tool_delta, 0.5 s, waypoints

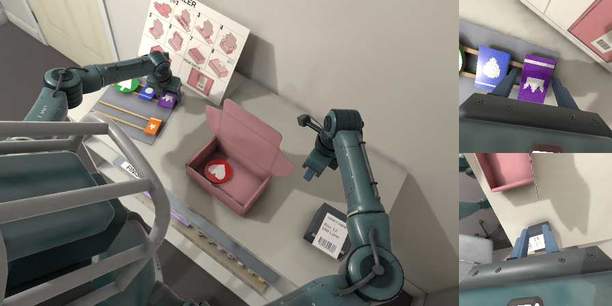R 285 731 405, -1 100 -1, 62 1 79, 28. L -142 942 816, 8 97 21, 96 -1 -28, 72. Base. Camera 968, 8 85 52, 100 -9 0

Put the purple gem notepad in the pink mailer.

R500500500 L499500500500500500478
